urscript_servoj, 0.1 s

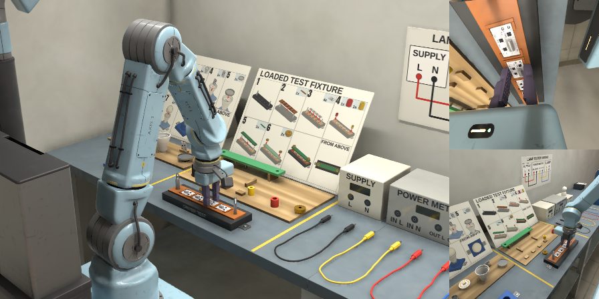R joints 5 11 17 136 -16 39 -82, 379 58 40, 0 0 -100, -100 1 0, 22. Torso joints 379. Camera -598 -945 736, 67 65 -37, 69 -72 -1
servoj([0.0850, 0.1968, 0.2977, 2.3712, -0.2818, 0.6744, -1.4359])
rq_move(178)
set_torso([0.379])

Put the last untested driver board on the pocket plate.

rq_move(142)
